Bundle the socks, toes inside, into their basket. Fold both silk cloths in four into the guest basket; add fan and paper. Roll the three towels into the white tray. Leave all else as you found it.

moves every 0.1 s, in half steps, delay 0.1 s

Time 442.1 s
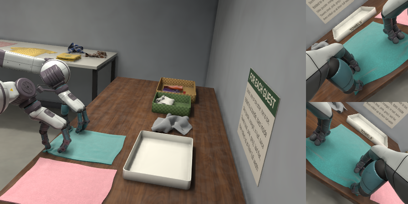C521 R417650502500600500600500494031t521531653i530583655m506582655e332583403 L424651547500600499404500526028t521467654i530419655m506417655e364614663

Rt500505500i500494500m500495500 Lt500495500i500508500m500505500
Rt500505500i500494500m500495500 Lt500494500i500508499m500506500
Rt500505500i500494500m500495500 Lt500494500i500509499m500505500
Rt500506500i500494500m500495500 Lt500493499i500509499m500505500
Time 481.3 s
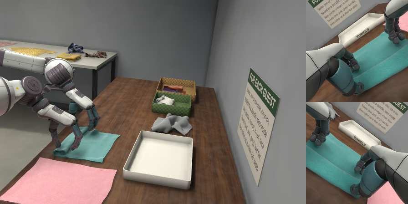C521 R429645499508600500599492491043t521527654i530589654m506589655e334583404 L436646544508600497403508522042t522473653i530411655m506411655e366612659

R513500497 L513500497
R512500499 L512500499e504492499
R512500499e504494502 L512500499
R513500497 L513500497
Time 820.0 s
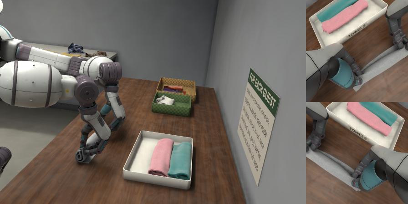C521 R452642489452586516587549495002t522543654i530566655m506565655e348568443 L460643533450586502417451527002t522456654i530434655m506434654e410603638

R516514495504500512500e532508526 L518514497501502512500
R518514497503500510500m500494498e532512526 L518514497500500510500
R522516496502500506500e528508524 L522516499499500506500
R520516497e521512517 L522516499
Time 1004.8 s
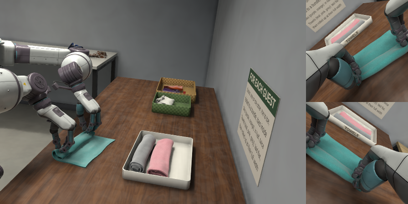C521 R429642491492600504597509477000t519543653i530564655m506564654e350569395 L443643535491600501408491538000t523450651i530432653m506433653e403591659

R514498495510500520500 L514498495504502522500e513492480
R518494494509500518500 L516494495502502519500
R516496495509500518500 L518494497502500519500i500507498
R515496493509500518500 L516496495503500520500
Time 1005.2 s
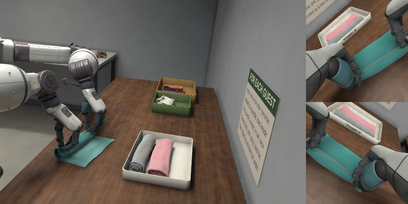C521 R431641490478597511595524478000t519543653i530563655m506564654e351569395 L445642534476597504411476539000t522450652i530432654m506433653e406590654

R515496493509500516500 L514496495503500518500t500493498m500501500
L509498496501500512500
R503498498502500503500 Lt501494498m500501500
Lm500501500
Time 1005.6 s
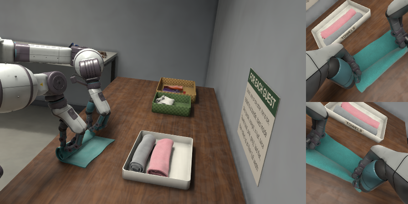C521 R433641490471594515593532480000t519543653i530563655m506564654e352569396 L447641533467594505413468538000t521448651i530434653m506434653e407590651

Lt500505502i500497501m500498501
Lt500502502i500501501m500502501
R500502500 Lt500501502
Lt500498501i500503501
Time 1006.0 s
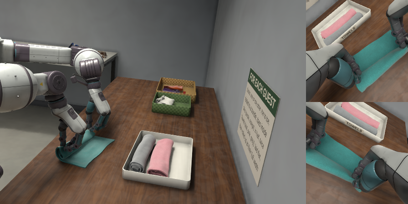C521 R432641490471594515593532480000t519543653i530563655m506564654e352569396 L446641533467594505413468538000t521451653i530433654m506434654e407590651

L497498502500500493500t500506500i500494500m500493500
L488492504497498480500t500509500i500491500m500488501
L480490507497498470500t501513500i500485501m500486501
L476488508494498466500t500513500i500487500m500487500
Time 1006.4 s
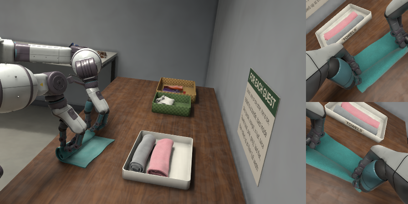C521 R433641490471594515593532480000t519543653i530563655m506564654e352569396 L446640534476597504411476538008t521456653i530428655m506427654e407590653

L478494507493498468500t500512500i500488500m500489500e482498532
L479502506494500472500i500493499
L479506506496500475500
L479508506495500476500
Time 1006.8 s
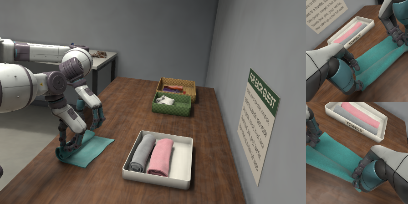C521 R432641490471594515593532480000t519543653i530563655m506564654e352569396 L442640535500600499407500538035t521469653i530414655m506414655e402590661

L479508506495500476500
L480510507495500476500
L484506505495500481500
hold
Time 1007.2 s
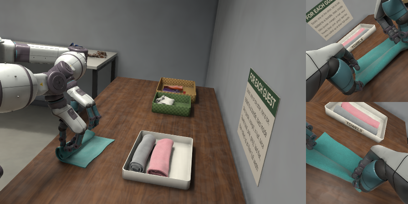C521 R432641490471594515593532480000t519543653i530563655m506564654e352569396 L438641536516599495409516537036t521470653i530414655m506414655e399594665

hold
hold
L500508500500500500500
L498516501499500498500
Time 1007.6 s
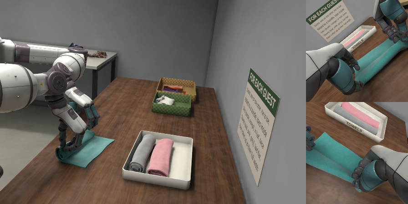C521 R432641490471594515593532480000t519543653i530563655m506564654e352569396 L438641536517598495409517537036t521470653i530414655m506414655e399595665

L497522502
L497522502499500498500
L497522500e498506501
L500522500
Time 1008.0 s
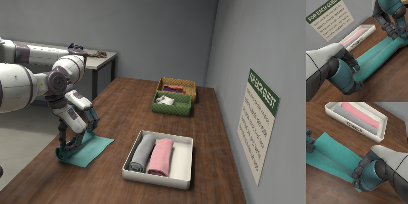C521 R432641490471594515593532480000t519543653i530563655m506564654e352569396 L438646537518598494409519537036t521470653i530414655m506414655e398598666

L500520500
L500520500
L500512500
L500506500
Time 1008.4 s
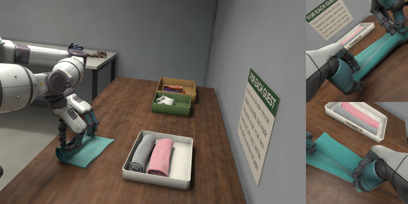C521 R432641490471594515593532480000t519543653i530563655m506564654e352569396 L438649537518598494409519537035t521470653i530414654m506414655e398599666

Lm499499500
hold
Lt500497500i500501500m500502500
L504502499t500494500i500505500m500506500
L506502498i500508500m500509500
L509502498t500495500m500505500
